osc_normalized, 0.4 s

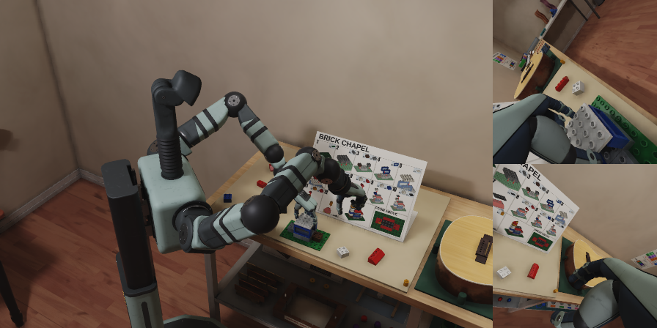R 513 -271 332, -1 0 -100, 100 8 -1, 45, tips 12 10 104, 19 68 105, 5 68 105, -8 34 55. L 503 -24 87, 4 3 -100, -62 78 0, 38, tips 12 -5 105, 12 -74 106, 5 -37 53, -8 -36 47. Base. Camera -155 -1275 1335, 27 77 -58, 94 -34 -2

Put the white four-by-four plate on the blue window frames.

[0.000, 0.000, 0.000, 0.000, 0.000, 0.000, -0.12, 0.000, 0.000, 0.000, 0.000, 0.000, 0.000, 0.000, 0.000, 0.000, 0.000, 0.000, 0.000, -0.005, 0.001, 0.018, 0.000, 0.000, 0.000, 0.41, 0.000, 0.000, 0.000, 0.000, 0.000, 0.000, 0.000, 0.000, 0.000, 0.000, 0.000, 0.000, 0.000, 0.000, 0.000]
